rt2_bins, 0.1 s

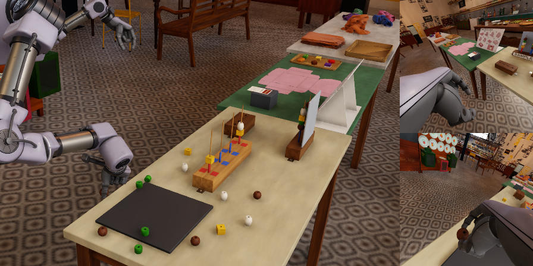R 180 -263 80, -21 12 -97, 58 81 -2, 11, tips 14 28 124, 22 64 125, 5 44 66, -12 41 58, -27 38 54. L 549 400 333, 4 -37 -93, -97 -23 6, 18, tips 15 -24 124, 22 -69 126, 5 -44 74, -11 -40 66, -27 -38 59. Base. Camera -239 -1398 857, 50 75 -43, 85 -53 6

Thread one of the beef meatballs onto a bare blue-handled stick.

0 145 129 136 128 128 123 255 128 128 128 128 128 128 128 128 127 128 129 127 128 129 127 128 128 128 128 128 128 208 128 128 128 128 128 128 128 128 128 128 128 128 128 128 128 128 128 128
